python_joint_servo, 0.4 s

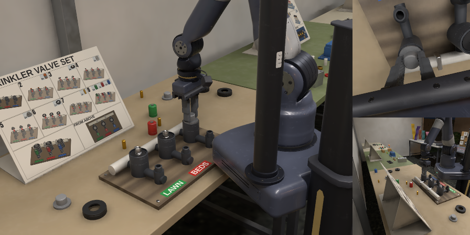R joints -31 26 120 0 34 5, 316 156 97, 0 0 -100, -45 89 0, 27. Torso joints 541. Base. Camera -694 640 646, 82 -36 -44, -42 -91 -5
arm.servo_j([-0.546, 0.461, 2.086, -0.004, 0.592, 0.081])
arm.gripper.move(0.027)
torso.move(0.541)
base.move(0.000, 0.000, 0.000)

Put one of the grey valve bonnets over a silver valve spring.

arm.servo_j([-0.545, 0.472, 2.087, -0.005, 0.581, 0.082])
arm.gripper.move(0.042)
